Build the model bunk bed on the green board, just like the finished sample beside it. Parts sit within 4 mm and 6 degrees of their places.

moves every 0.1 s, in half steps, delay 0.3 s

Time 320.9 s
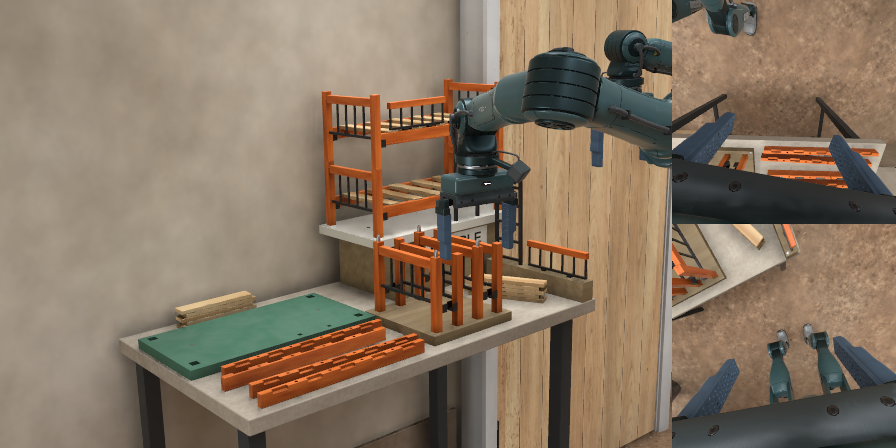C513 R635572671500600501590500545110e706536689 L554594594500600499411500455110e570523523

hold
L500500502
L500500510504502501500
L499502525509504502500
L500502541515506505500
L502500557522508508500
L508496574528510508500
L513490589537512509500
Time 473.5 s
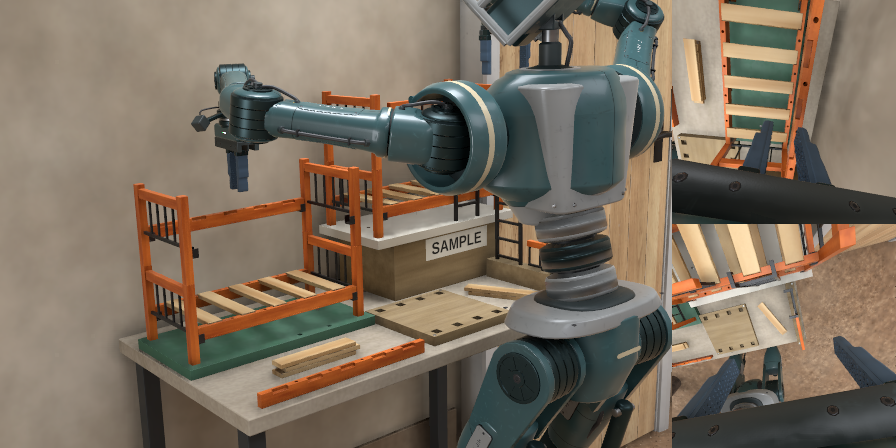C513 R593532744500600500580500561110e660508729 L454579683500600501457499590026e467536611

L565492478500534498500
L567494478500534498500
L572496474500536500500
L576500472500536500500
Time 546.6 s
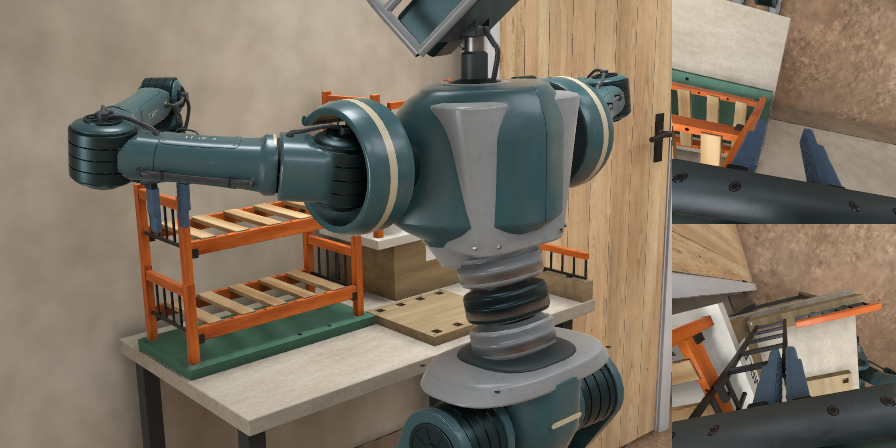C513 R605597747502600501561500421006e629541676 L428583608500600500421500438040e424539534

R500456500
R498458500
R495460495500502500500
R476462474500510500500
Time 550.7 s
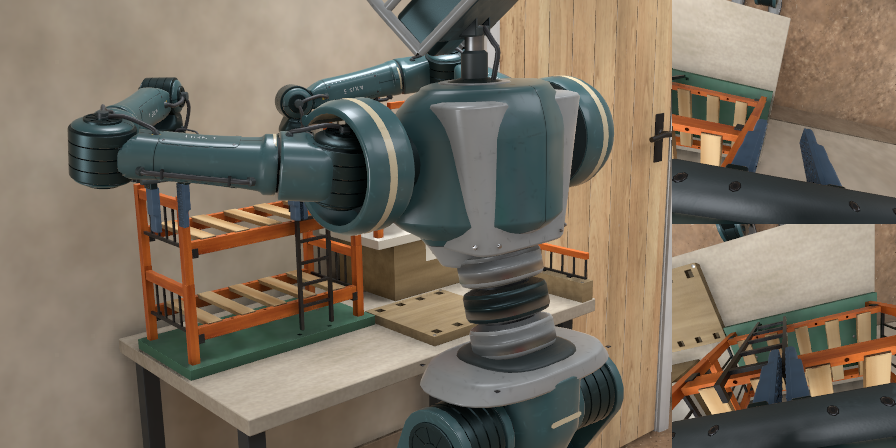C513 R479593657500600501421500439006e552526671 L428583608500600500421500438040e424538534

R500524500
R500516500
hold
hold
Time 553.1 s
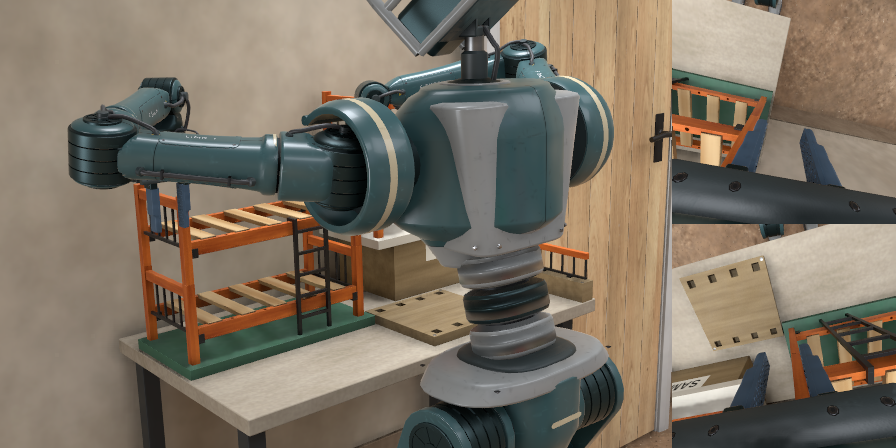C513 R524594681500600501421501439036e598527682 L428583608500600500421500438040e424538534

R590522548
R590524548
R588524549500500500500
R588524549
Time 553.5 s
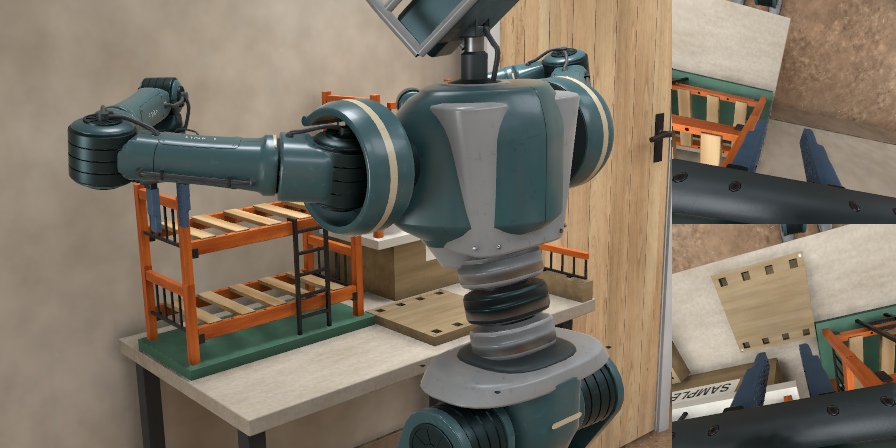C513 R542598690500600501421501439036e618532679 L428583608500600500421500438040e424539534

R588524551
R589524553
R587524551
R588526549
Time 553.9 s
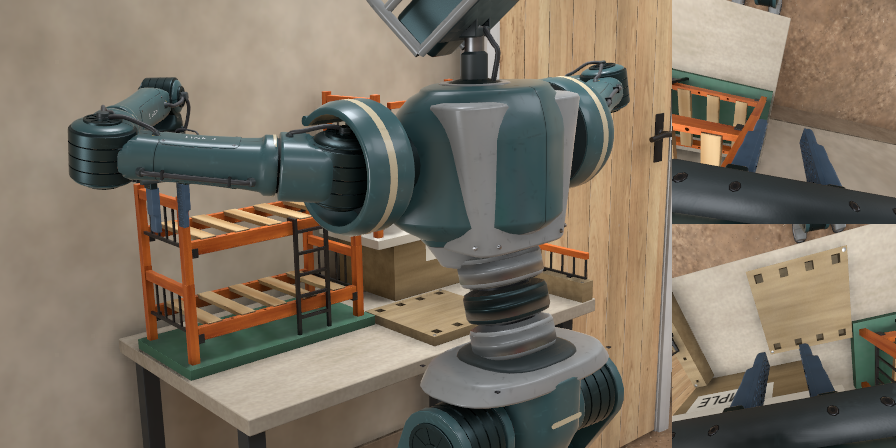C513 R562604701500600501421500439036e633539673 L428583608500600500421500438040e424539534

R588526549
R588526549
R590528548
R590528546
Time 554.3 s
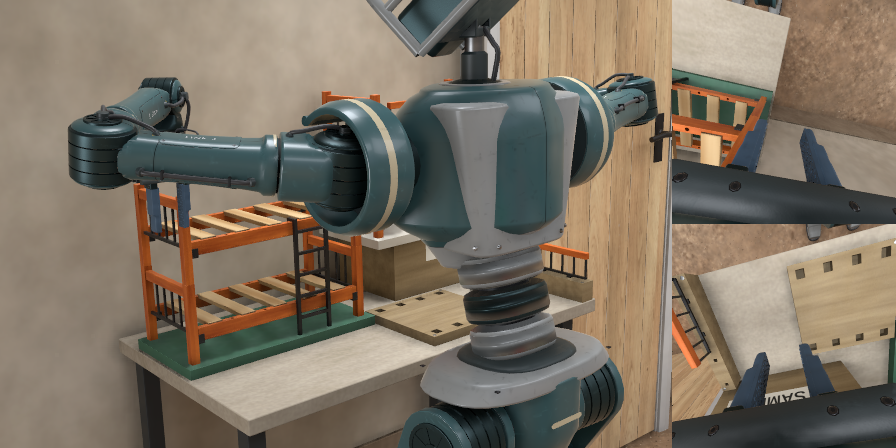C513 R584610713500600500421500439036e642544667 L428583608500600500421500438040e424539534

R589530544
R585532545
R576536539
R555536529
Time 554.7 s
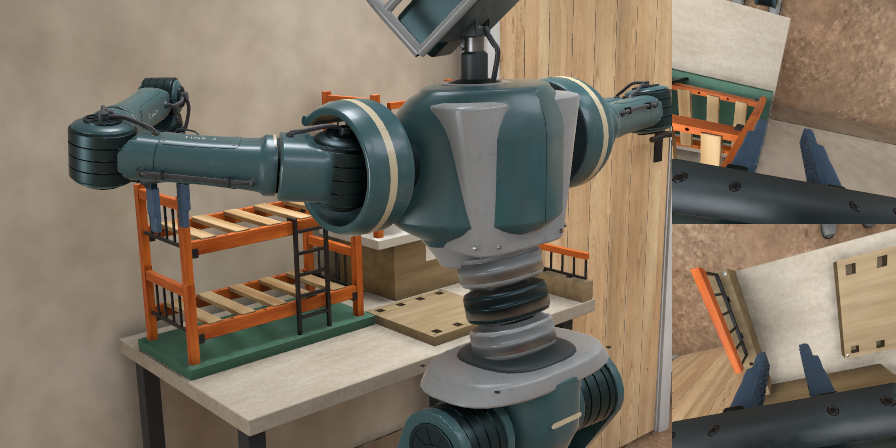C513 R604616723500600500421500439036e646547663 L428583608500600500421500438040e424539534

R532528518
hold
R502502500
hold
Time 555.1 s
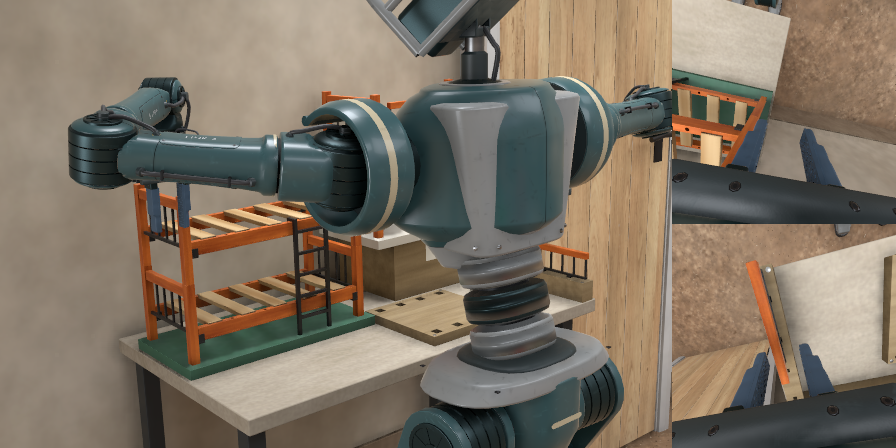C513 R616623730501600500421500439036e645548664 L428583608500600500421500438040e424539534

hold
R498516500
R498532500
R498538500
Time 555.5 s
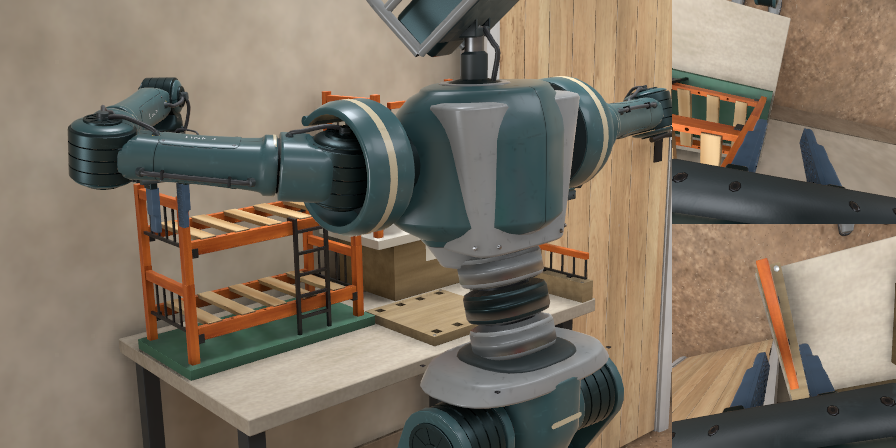C513 R617624730501600500421501439036e646548664 L428583608500600500421500438040e424539534

R500540500
R502538500
R500532500
R500520500
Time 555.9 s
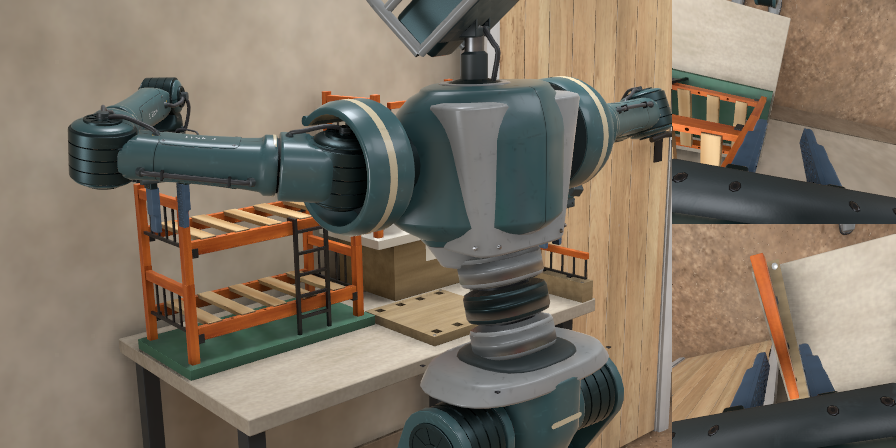C513 R617631730501600500421501439036e643549666 L428583608500600500421500438040e424539534

hold
hold
R500498500500500500464
hold
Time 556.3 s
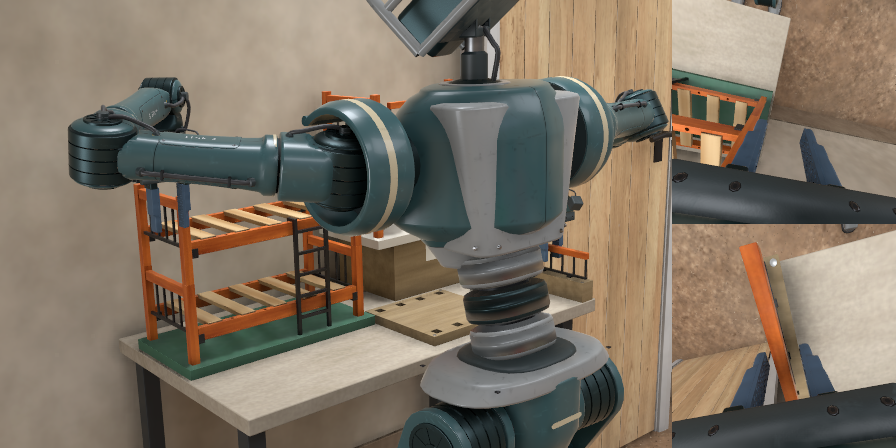C513 R617637730501600500421501439036e642550667 L428583608500600500421500438040e424539534

hold
hold
hold
hold
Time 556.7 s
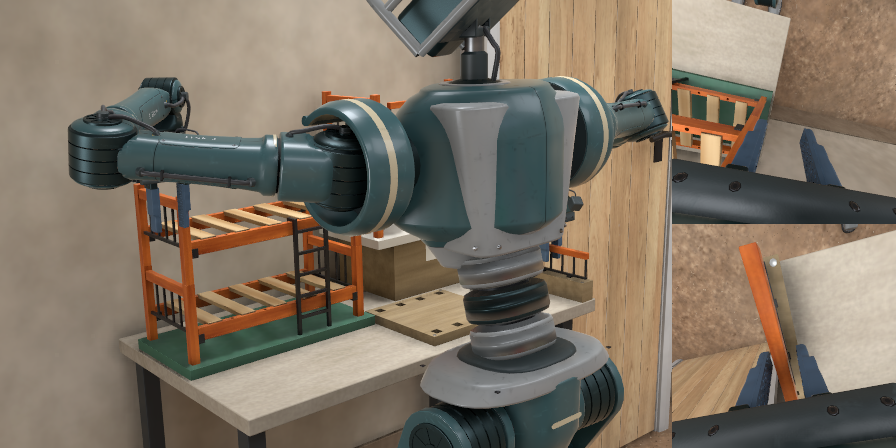C513 R617636730501600500421501439020e642550667 L428583608500600500421500438040e424539534

R500498500
R500484500
R498468500
R493458497
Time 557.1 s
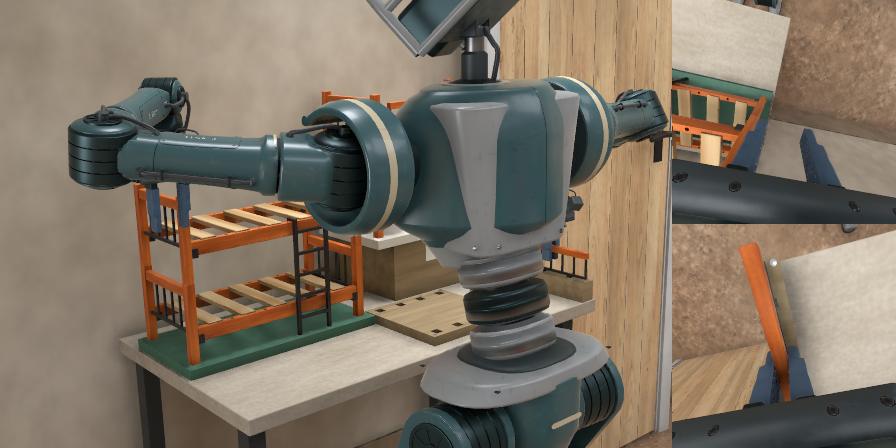C513 R617636730501600500421501439011e642550667 L428583608500600500421500438040e424539534

R483454489500504500500
R456452475500514500500
R430454460500522500500
R416460452500524500500
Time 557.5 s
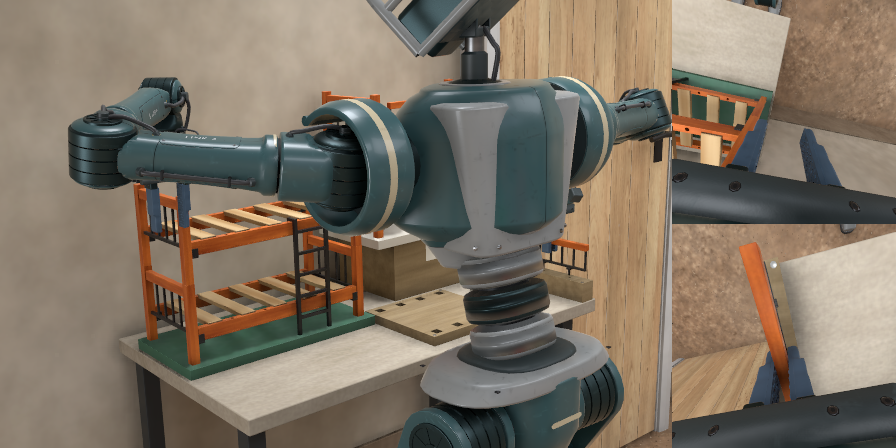C513 R616629729501600500421501439011e645549665 L428583608500600500421500438040e424539534

R412466451498526500500
R412466449498528500500
R409466448498528500500
R411466447498528500500e474484522
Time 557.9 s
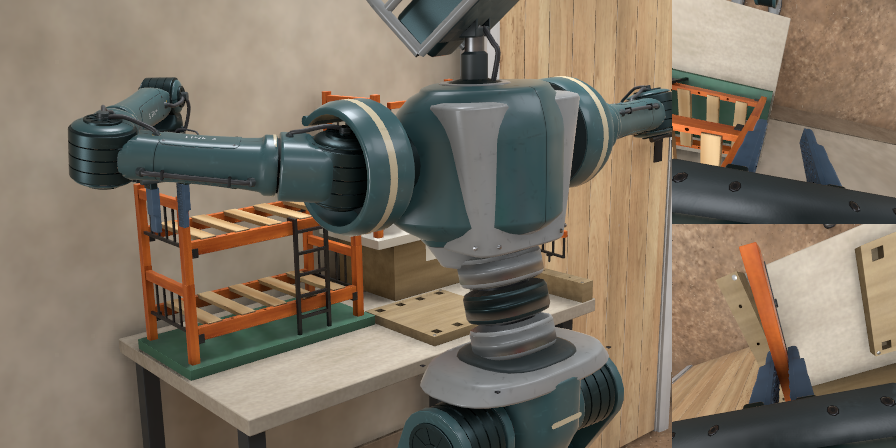C513 R598619719501600501411501455011e646548664 L428583608500600500421500438040e424539534

R412466449500528500500e468478523
R413466449500526500500
R413464447498526500500
R412464449498528500500
